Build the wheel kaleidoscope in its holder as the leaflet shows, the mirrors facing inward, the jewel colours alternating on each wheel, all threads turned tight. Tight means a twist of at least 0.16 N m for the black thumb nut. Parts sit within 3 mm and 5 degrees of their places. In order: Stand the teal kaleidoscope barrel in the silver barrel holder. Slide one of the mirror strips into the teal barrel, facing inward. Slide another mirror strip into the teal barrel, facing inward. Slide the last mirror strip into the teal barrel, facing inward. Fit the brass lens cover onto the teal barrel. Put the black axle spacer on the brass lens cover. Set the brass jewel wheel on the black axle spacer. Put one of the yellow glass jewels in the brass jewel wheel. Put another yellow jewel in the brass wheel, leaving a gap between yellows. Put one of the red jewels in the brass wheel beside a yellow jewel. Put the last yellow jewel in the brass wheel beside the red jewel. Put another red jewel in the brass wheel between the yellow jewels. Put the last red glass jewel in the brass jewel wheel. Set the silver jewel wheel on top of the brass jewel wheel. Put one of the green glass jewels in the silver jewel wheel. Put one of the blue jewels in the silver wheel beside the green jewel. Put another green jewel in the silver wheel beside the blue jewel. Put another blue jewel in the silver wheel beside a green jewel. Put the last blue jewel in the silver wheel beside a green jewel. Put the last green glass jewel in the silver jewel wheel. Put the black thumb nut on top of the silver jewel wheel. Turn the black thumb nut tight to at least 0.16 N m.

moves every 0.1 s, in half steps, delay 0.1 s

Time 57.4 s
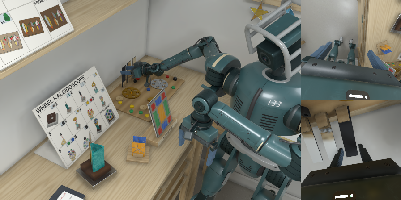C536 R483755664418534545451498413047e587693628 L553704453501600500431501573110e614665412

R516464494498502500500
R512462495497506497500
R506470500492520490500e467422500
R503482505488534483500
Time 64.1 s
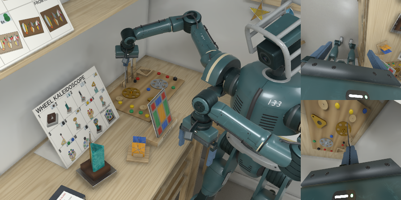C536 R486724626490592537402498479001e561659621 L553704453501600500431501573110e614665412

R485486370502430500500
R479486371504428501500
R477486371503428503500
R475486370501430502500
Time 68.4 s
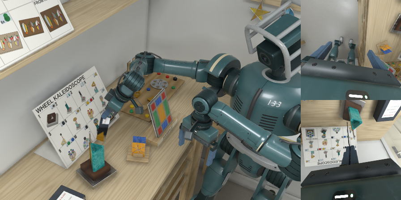C536 R470709504450586512474499403001e509686568 L553704453501600500431500573110e614665412

R480500483
R492502492
R499506498
R500510500
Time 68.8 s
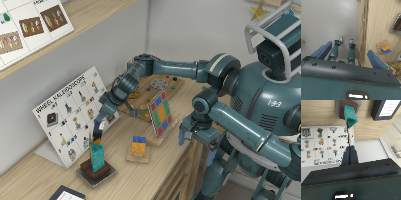C536 R466710501450586512475499403001e508686563 L553704453501600500431500573110e614665412

R502510500
R505506503
R507502506
R507500504
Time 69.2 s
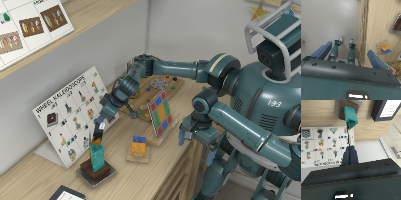C536 R467711501450586512475499403001e508687564 L553704453501600500431500573110e614665412

R508500502
R508500500
R506500500500500498500
R494502500499500489500
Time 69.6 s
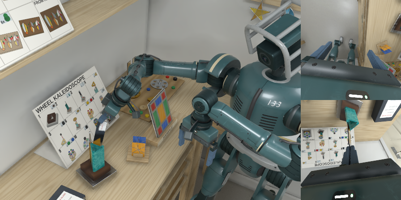C536 R468711501450586512475499403001e508687564 L553704453501600500431500573110e614665412

R480502505495500478500
R474504506494500476500
R474504506495500478500
R483504504498500485500
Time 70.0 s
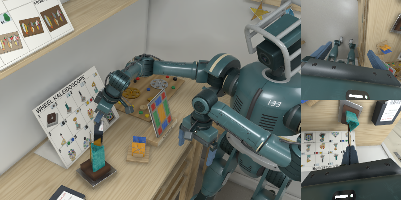C536 R464712502463593509475499403001e508687564 L553704453501600500431501573110e614665412

R492504500
hold
hold
hold
R500514500
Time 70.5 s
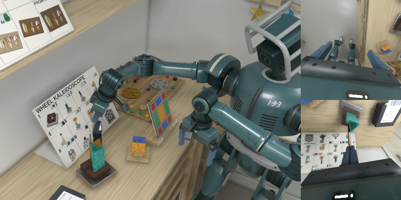C536 R462713503468594508475499403001e508687562 L553704453501600500431500573110e614665412

R500530500
R500550500
R500562500
R500568500
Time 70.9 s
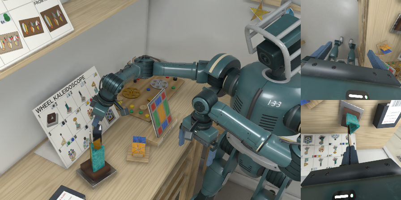C536 R462719503467594508474499403001e508689564 L553704453501600500431500573110e614665412

R498566500500498502500
R498564500
R500558500
R500546500
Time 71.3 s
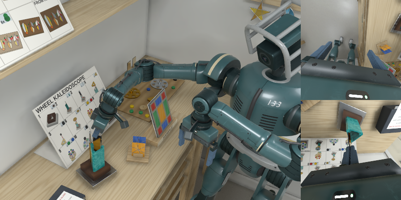C536 R462734502466594508475499403001e509694566 L553704453501600500431500573110e614665412

R500532500
R500522500
R500518500500500500510
R500510500500500500509
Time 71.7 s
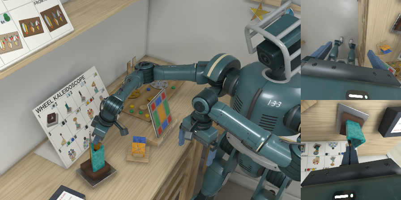C536 R462741502466594508475499403001e510697566 L553704453501600500431500573110e614665412

hold
hold
R500500500
hold
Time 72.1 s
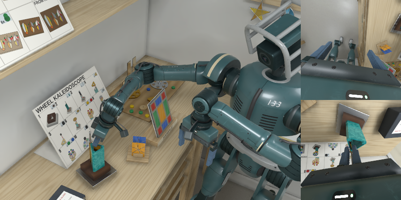C536 R462743502466594508475499403010e510698566 L553704453501600500431500573110e614665412

hold
R501484502
R503470505500504500513
R507472514500524500500
R511484521500544498500e498490493
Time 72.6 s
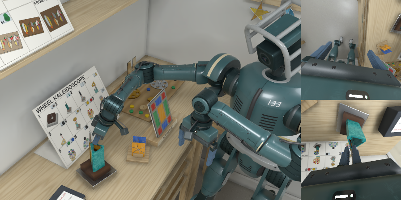C536 R462740503466594508474499403015e510697566 L553704453501600500431500573110e614665412

R514490526500558498500
R518492533500568500500
R521494538500570500500
R521494538500570500500
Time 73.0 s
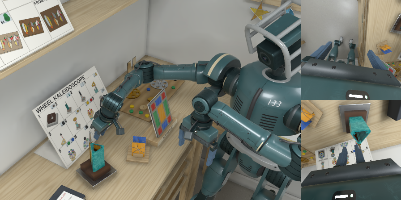C536 R465737509473594521437499422023e509696565 L553704453501600500431501573110e614665412

R522494536500572500500e498484501
R522494534500572500500e498468510
R522494536500570500500e499466514
R521496538500570500500e500470516
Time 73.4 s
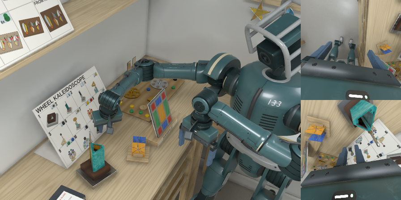C536 R470735517488594531406499466023e509693566 L553704453501600500431500573110e614665412

R521496540500572500500e504474526
R522496543498572500500e506478532
R521498547491568502500
R520500550484566504500
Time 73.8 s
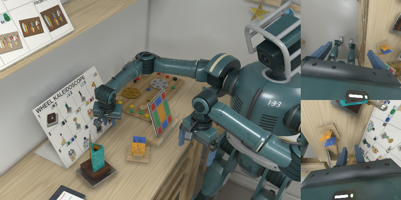C536 R475735525506594532402500520023e510687572 L553704453501600500431500573110e614665412

R518504560479566509500
R515506572476564515500
R513506580476564521500
R511504581480564524500
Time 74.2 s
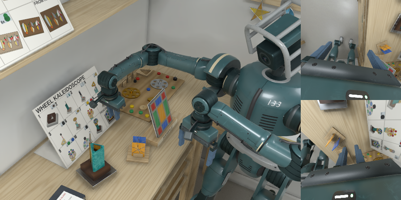C536 R480735539511599513423500564023e518686591 L553704453501600500431500573110e614665412

R510504585482562524500
R509504587483562527500
R507504588489562528500
R508502591493562529500
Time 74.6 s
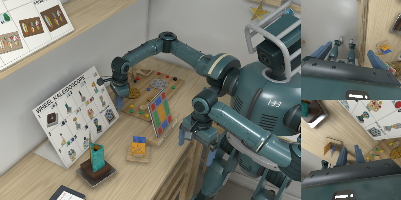C536 R482737557493600497463501593023e537680612 L553704453501600500431500573110e614665412

R509500595495562528500
R512498602498562524500
R515496613501564521500e582484529
R519496622504566517500e579490524
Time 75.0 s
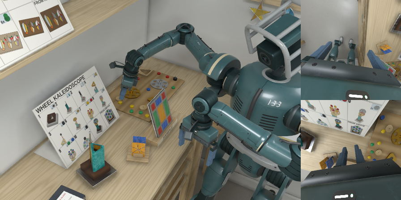C536 R484737579472596502510501599023e557674623 L553704453501600500431500573110e614665412

R520494627506566516500
R522492627509566513500
R521492629509566513500
R519494629509566513500e534496504
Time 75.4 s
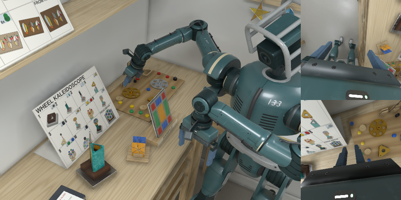C536 R489736606467592522557501582023e572671627 L553704453501600500431500573110e614665412

R516496628510568509500e510498500
R510500626511570507500e488502499
R503504620507570504500
R497508621506570501500
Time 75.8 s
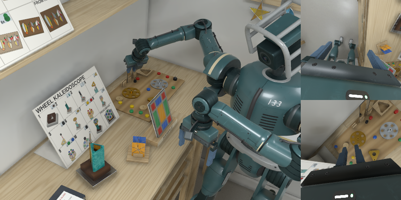C536 R493735634478587543590502543023e576671627 L553704453501600500431500573110e614665412

R491514617504570499500
R487514610502568499500
R487512594502560500500
R489510578504550501500
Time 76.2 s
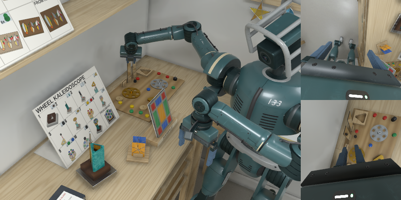C536 R492738660504586550600501490023e562674625 L553704453501600500431500573110e614665412

R491512568502544499500
R490516555500536498500
R490518539502526500500
R493518519502512500500
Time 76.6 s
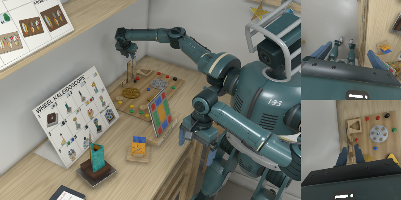C536 R491741676522586546590501456023e544680618 L553704453500600500431500573110e614665412

R495518505
hold
R496504499
R498500500500500500500
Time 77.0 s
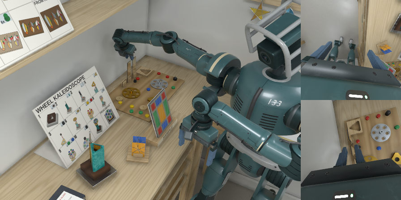C536 R490744679524585546587501451023e538683614 L553704453501600500431500573110e614665412

hold
hold
hold
hold
R498514500
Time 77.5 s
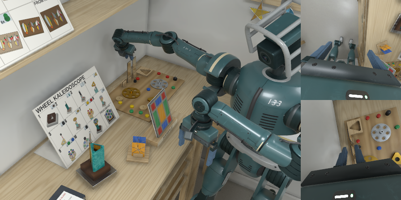C536 R490744679524585546587501451023e538683613 L553704453501600500431500573110e614665412

R498524500
R496526499
R498520500
R498512500
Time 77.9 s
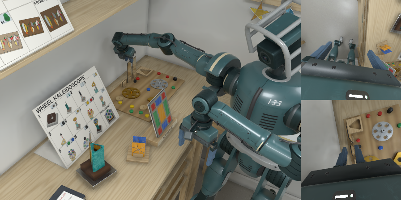C536 R489749679524585546587501452023e536684612 L553704453501600500431500573110e614665412

R500506500
hold
hold
R500500500500500500477
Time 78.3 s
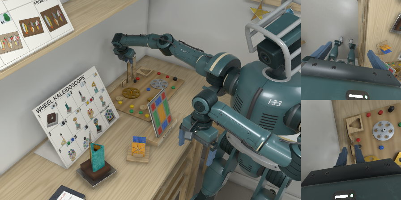C536 R489750679524585546587501451023e535685611 L553704453501600500431500573110e614665412

hold
hold
hold
hold
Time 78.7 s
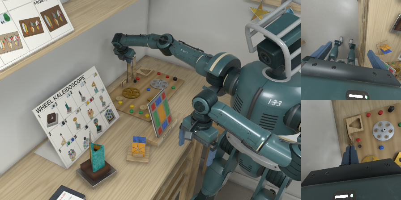C536 R489750679524585546587501451002e535685611 L553704453501600500431500573110e614665412

hold
R500484500
R500468500
R501454502
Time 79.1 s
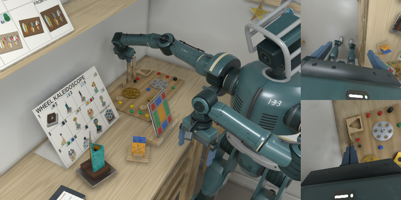C536 R489747679524585546587501452001e535684611 L553704453501600500431501573110e614665412

R500446502
R500444500
R501446496
R499456479498490500500
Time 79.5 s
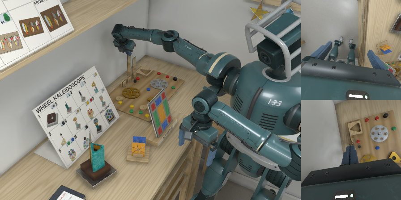C536 R489736678524586546587501452001e539681614 L553704453501600500431501573110e614665412

R496470458498480500500
R495480437500470500500
R495488420500462500500
R492492407500456500500
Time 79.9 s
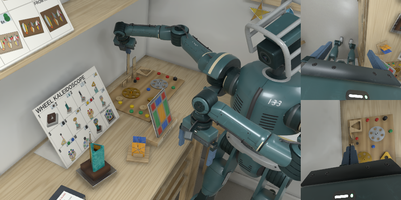C536 R488729668516586549595501468001e549676620 L553704453501600500431501573110e614665412

R490492390500448500500e555490520
R487492377498442500500e544496515
R489492371498440500500
R487490369498440500500
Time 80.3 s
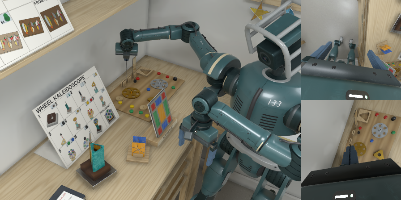C536 R486727644495585552600501507001e561674625 L553704453501600500431501573110e614665412

R490490368499442498500
R488492367499442498500
R488492367499442498500
R488490365498444500500e479510495
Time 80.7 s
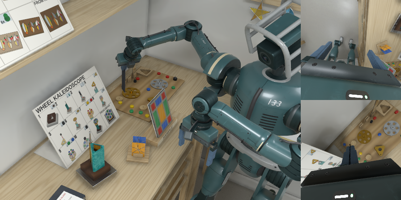C536 R483724615473585545587501550001e564672625 L553704453501600500431501573110e614665412

R488490365498442500500e471516493
R490490366498444500500
R490488366498448500500
R492486368500454498500
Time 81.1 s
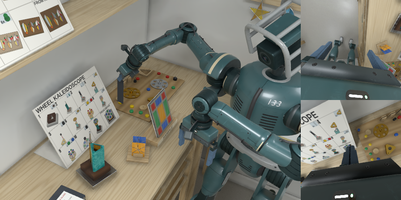C536 R481721586456585530558501581001e558674623 L553704453501600500431501573110e614665412

R491484370500462500500
R491482370500468500500
R493480370500470500500
R493480370498470500500
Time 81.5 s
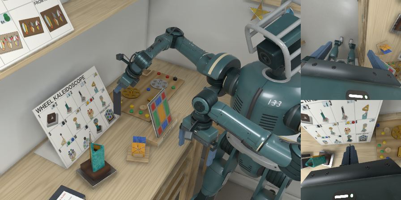C536 R479717557450585517533500594001e541677616 L553704453501600500431501573110e614665412

R493480372498470500500
R492480376500482500500
R493482387500514500500
R496484402500542500500e421518361
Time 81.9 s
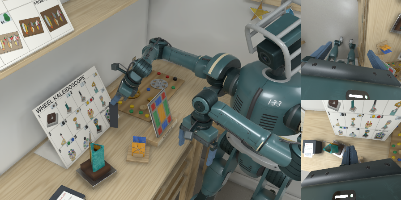C536 R477713529448585509518500598001e523684598 L553704453501600500431501573110e614665412

R498486419500550500500e442490376
R498486432500548502500e465454399 Le500500500
R499486436500550502500e478430406
R500484426500560500500e488416384
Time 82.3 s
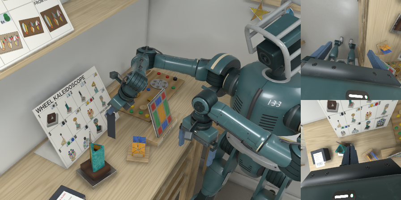C536 R476710512456585528553500585001e510682571 L553704453501600500431501573110e614665412

R499484413500568500500e500422366
R500482409500568502500e514434359
R501486414500564502500e529450365
R501494430498552501500e530474386
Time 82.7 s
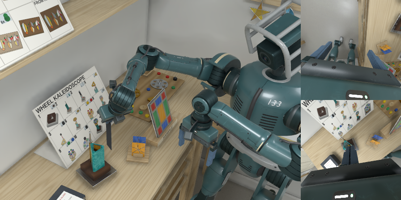C536 R476706493475585546587499548001e509665543 L553704453501600500431501573110e614665412

R500502451498538501500e527494418
R500514473498520500500e515502454
R500522490e505502487
R500516498
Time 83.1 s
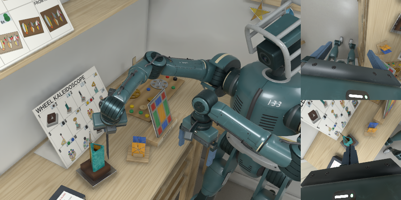C536 R476707484487586550597500526001e515662524 L553704453501600500431501573110e614665412

hold
hold
hold
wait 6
R488500507506500501500e505496495
